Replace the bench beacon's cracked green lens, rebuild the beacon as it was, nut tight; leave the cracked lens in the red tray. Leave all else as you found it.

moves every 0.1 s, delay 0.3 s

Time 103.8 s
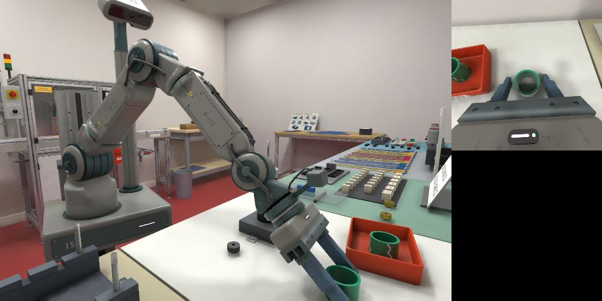C509 R548568333559568457441500419064e457473399

R500500500500500500493
hold
R500499500500500500493
hold
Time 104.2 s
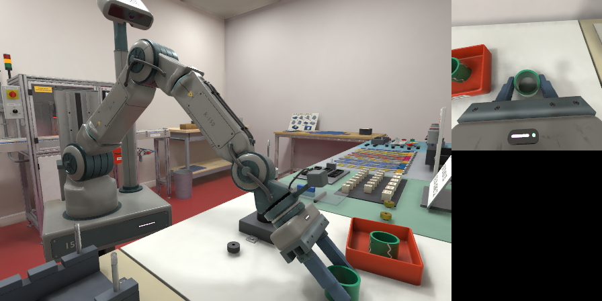C509 R548568333559568457441500419052e458473399

hold
R500496500500500500504
R500490500
R499478504500497500500
R497465511500492500500
R493456521500488500500
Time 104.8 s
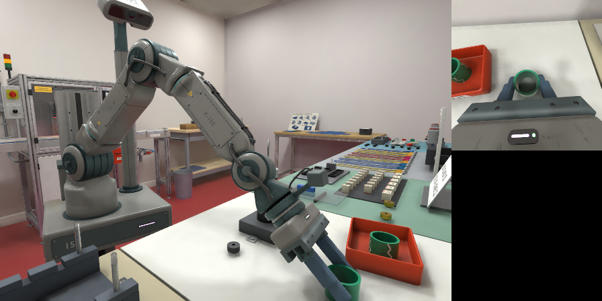C509 R548568333559568457441500419048e457473399

R490453530500486500500
R489453537500485500500
R488454539500484500500
R487455540500484500500
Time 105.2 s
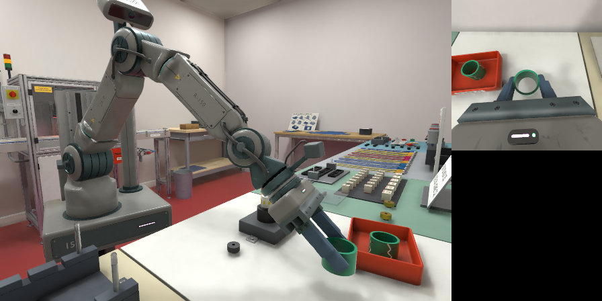C509 R547555338563568462448500414048e447465397

R487456540500484500500
R486456541501485500500
R484458541501485500500
R483460543500485500500
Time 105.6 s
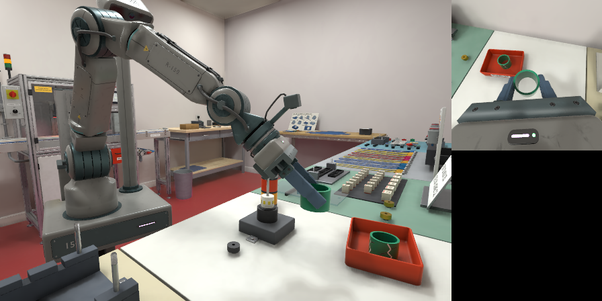C509 R542537353569568476467500405048e428455394

R483463545500485501500
R483470545501486501500e471494505
R483480541501488500500
R487494531501491500500
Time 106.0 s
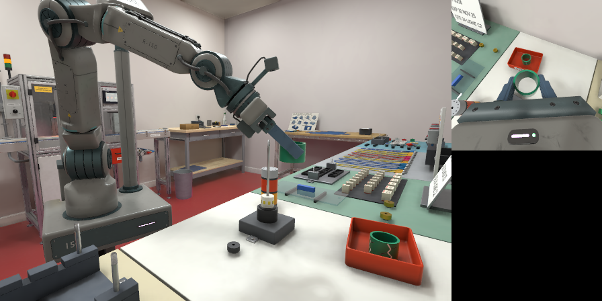C509 R536519370573568491488499401048e412450396

R492508520501494500500
R497522509
R499532502
R500540500
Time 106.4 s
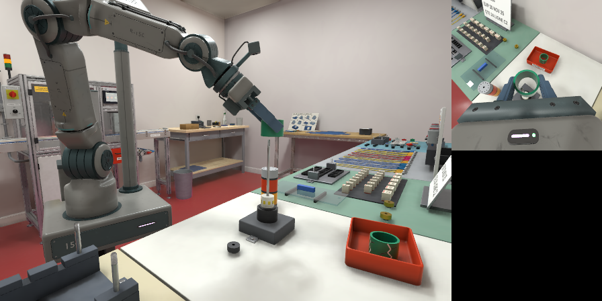C509 R529510386573568503504499400048e402448399

R500545499
R500546500
R500545500
R500539500
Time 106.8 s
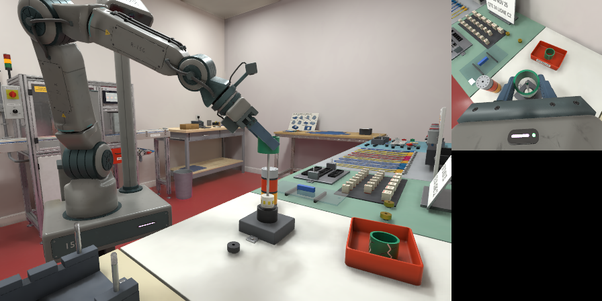C509 R528522388573568505507500400048e404449395

R499528499
R499515500500500500500
R499506500
R500501500
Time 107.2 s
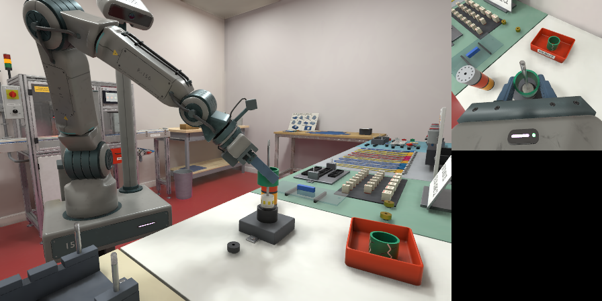C509 R529541388573568505507500400048e411453389

hold
hold
hold
R500504500
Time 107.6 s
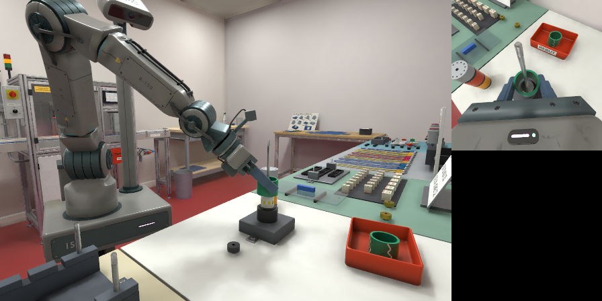C509 R528545388573568505507500400048e412454388

R500509500
R500514500
R500516500
R500514500
R500511500
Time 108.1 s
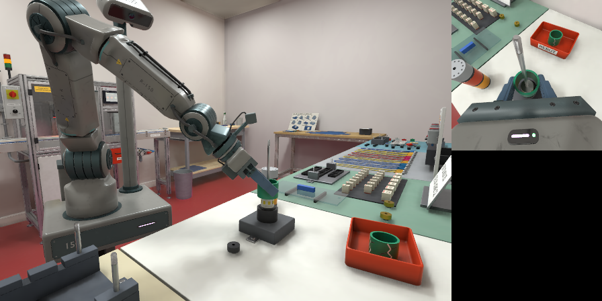C509 R528547388573568505507500400048e413455387

R500508500
R500505500
hold
hold
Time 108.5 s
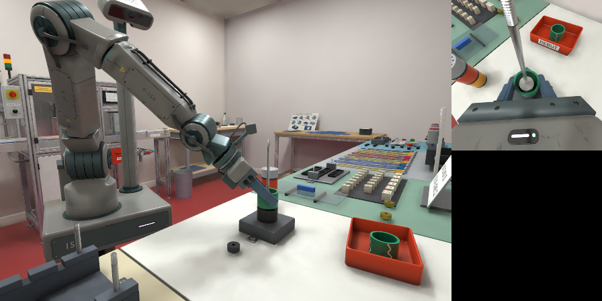C509 R528553388573568505507500400048e416456385

hold
hold
hold
R500500500500500500522
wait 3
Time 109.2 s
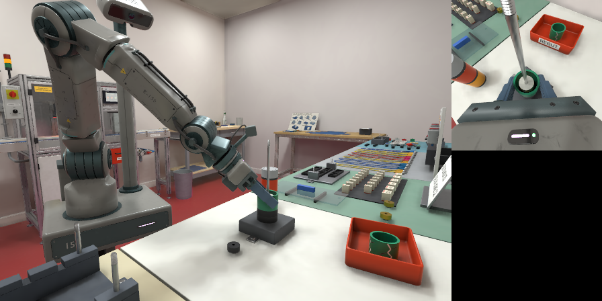C509 R528554388573568505507500400048e417457385

R496500500
R489500499
R482500499
R478500500
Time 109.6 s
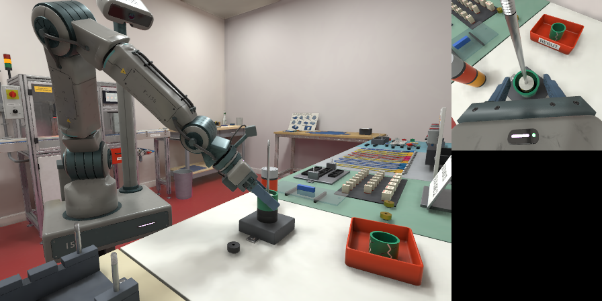C509 R528554388573568505507500400070e417457385

R478503506500502499500
R480506517500504498500
R487510533500504497500
R496513545500503496500
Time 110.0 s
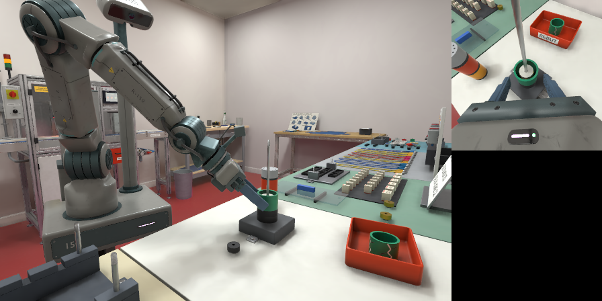C509 R521554388573568505506500400070e412456385

R505515551500502495500
R513515553500501495500
R516515551500498495500e539510508
R515516547500496495500
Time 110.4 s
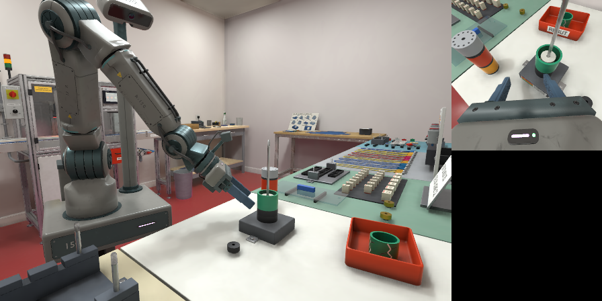C509 R517558402576564501501500400070e415452394

R510514538501496496500
R506509527501496498500
R502505515
R500502506500499499500
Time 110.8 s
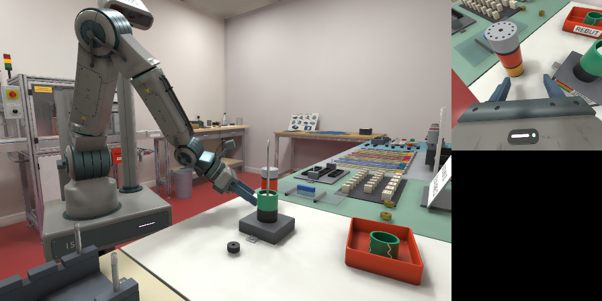C509 R523565422581559503504500400070e430455399

hold
hold
hold
hold
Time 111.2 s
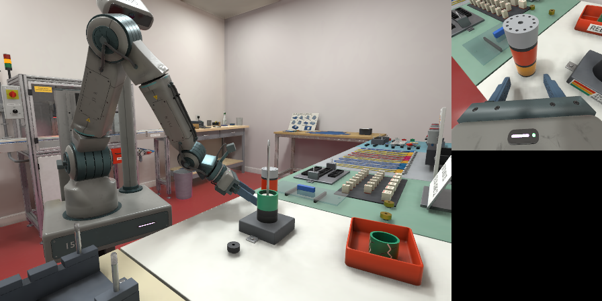C509 R524567428582557505506500400070e436458399

R506503500500500500489
R512507500
R519509501
R523507501
R522504501
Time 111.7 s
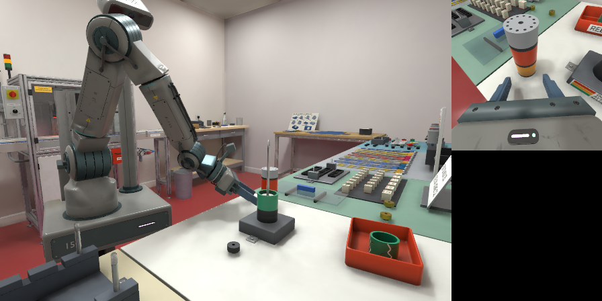C509 R524567428582557505506500400059e437458398

R517501501
R509500501
hold
R500500500
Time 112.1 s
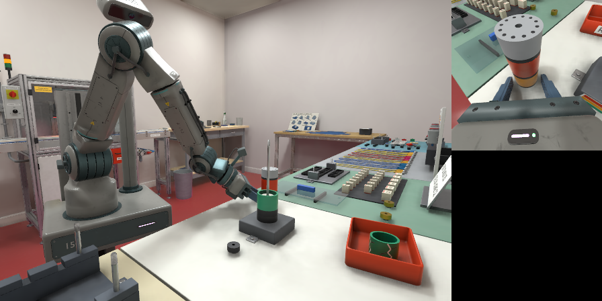C509 R533570429582558505507500400059e444463397

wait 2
R500500500500500500460
R500500500500500500460
R500500500500500500460
R500500500500500500490
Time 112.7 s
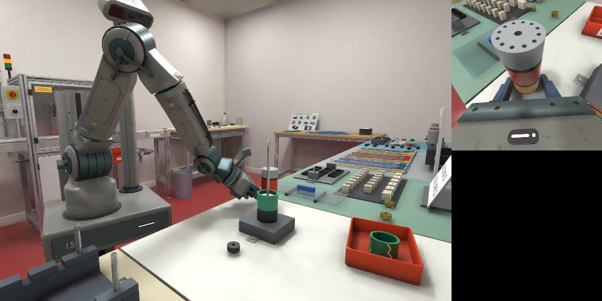C509 R535570429582558505506500400059e445463398

R500498500500500500490
R500495500500500500490
R500488500
R499481500
R499474500
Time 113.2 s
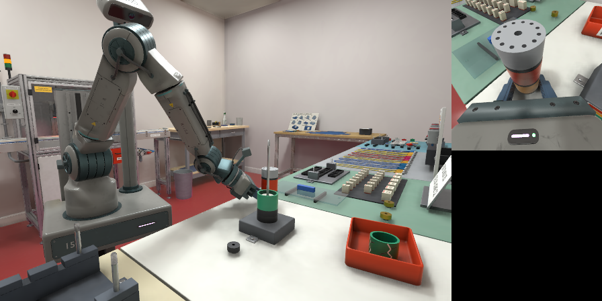C509 R535570429582558505506500400049e445463398

R499471500
R500471500
R500472500
R500477499
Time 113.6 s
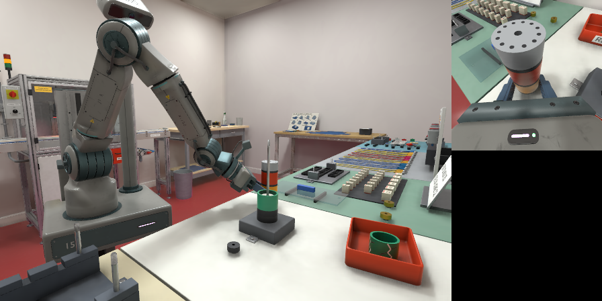C509 R535563429582558505506500400049e440458401

R500484499
R500492500
hold
hold
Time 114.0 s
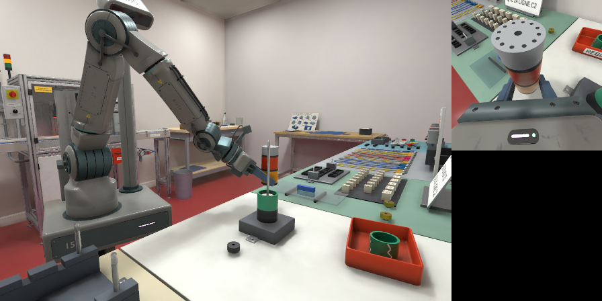C509 R535552429582558505506500400049e431452407

hold
R499497498
R498494495
R498488490500499500500
R497483486
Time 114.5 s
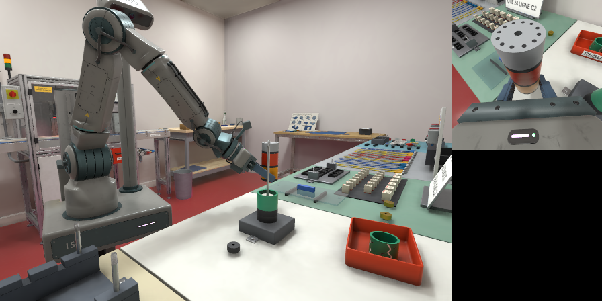C509 R535550429582557505506500400049e430451408

R497477483
R497475483
R498474482
R498475482
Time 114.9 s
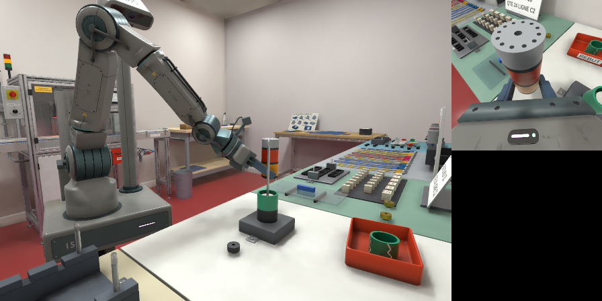C509 R535546425581558506507500400049e425450407

R498474481
R498474481500499500500
R497475481
R497475481
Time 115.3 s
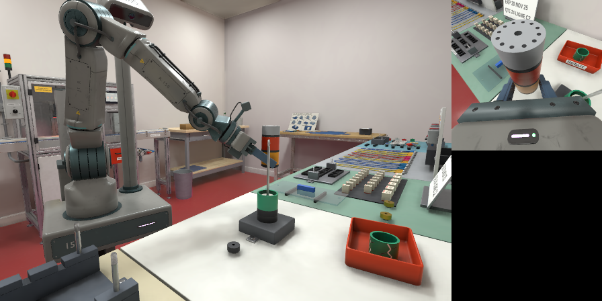C509 R534535418582558506507500400049e416447407

R497476481
R497477479
R497478478
R496479477500501500500
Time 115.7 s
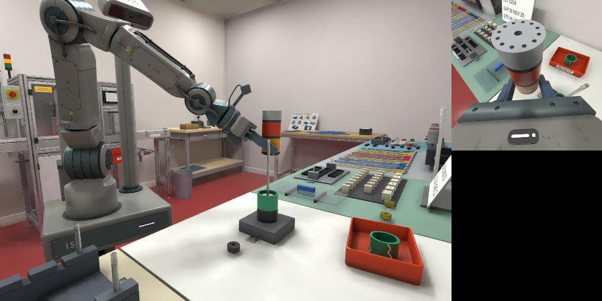C509 R532525410581558507508501400049e408447403

R495481476
R493484475
R492490474
R492495476
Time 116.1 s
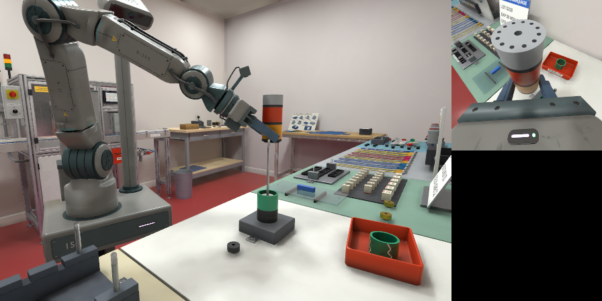C509 R531516401581558507508501400049e402447399

R494499483
R496500490500501500500
R498501496
hold
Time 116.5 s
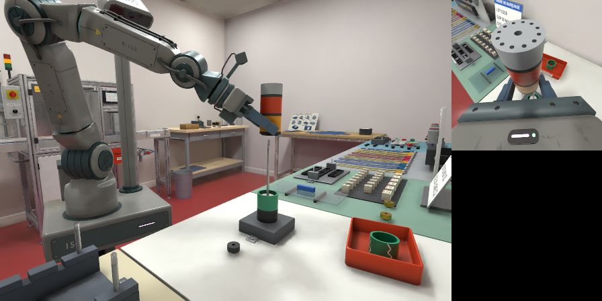C509 R528511391582558506507500400049e397449393

hold
R500499500
hold
hold
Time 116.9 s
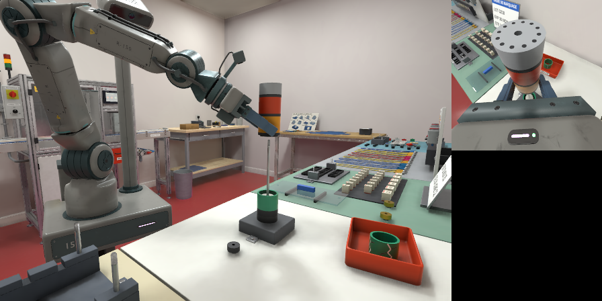C509 R527512388581558506507500400049e395450392

hold
R500502500
R500504500
R500506501499500500500
R500506501
R500505501
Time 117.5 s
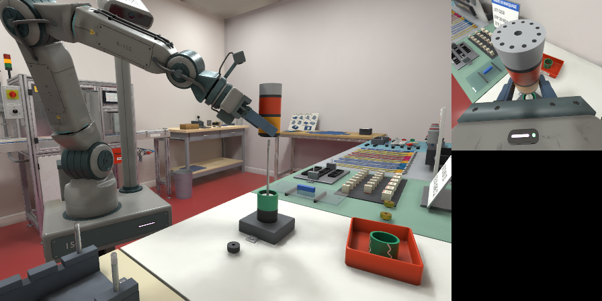C509 R527512388581558506507500400049e396450392

R500504499
R501502499
hold
R501500500
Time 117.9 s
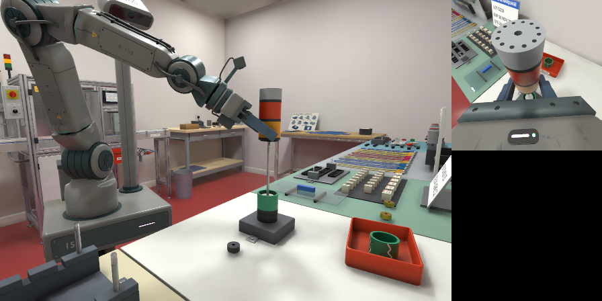C509 R527515388581558505507500400049e397450392

hold
R501500500500500499500
hold
hold
R500501500
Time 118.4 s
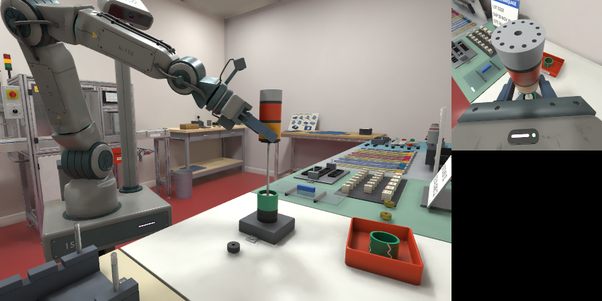C509 R528515388581558505507500400049e397450392

R499502500
R499504500
R499505500
R499506500
R500506500
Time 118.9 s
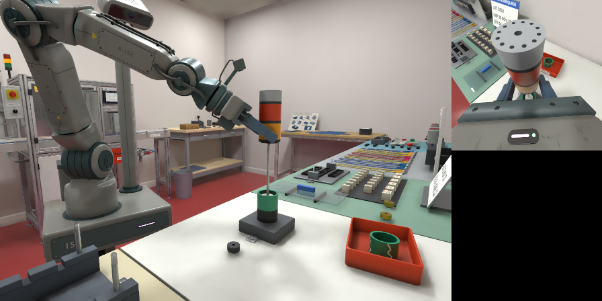C509 R527516388582557505507499400049e397450391

R500504500
hold
hold
hold
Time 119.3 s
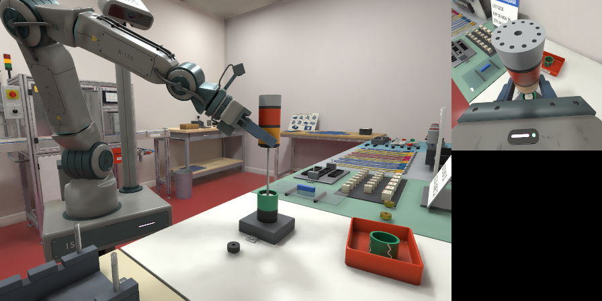C509 R527518388582557505507500400049e397451391

R500503500
R500507500
R500512500
R500515500
R500517500
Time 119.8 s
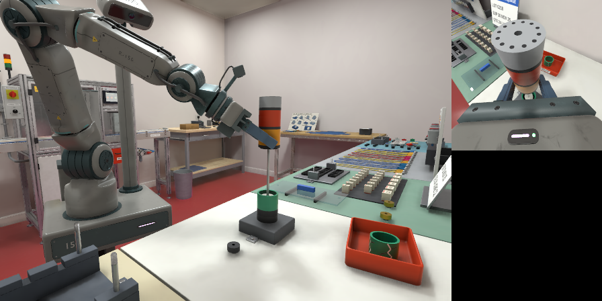C509 R527519388582557505507499400049e398451390

R500517500
R500518500
R500518500
R500518500
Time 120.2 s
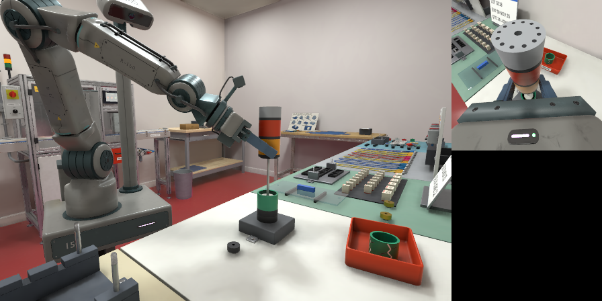C509 R527525388582557505507500400049e400452388

R500517500
R500518500
R500517500
R500517500
